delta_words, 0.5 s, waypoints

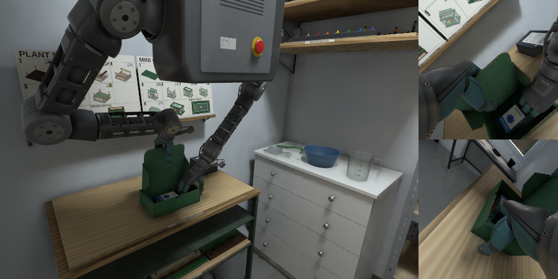R -61 536 921, -3 99 10, -81 4 -58, 63, tips 15 8 124, 21 86 125, 4 86 125, -12 86 122. L -170 367 904, -2 100 4, 43 5 -90, 42, tips 15 -18 125, 21 -76 126, 4 -75 125, -13 -76 122. Base. Camera 1446, 1 29 96, 100 -2 0

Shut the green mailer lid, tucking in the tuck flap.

R right 1 down 8 tipaway 1 tipright 1 open 6t500501500i501511500m500500500r500499500 L left 7 up 43 away 7 tipnear 2 tipright 1 close 1t500500500i501503499m500500500 B500500500
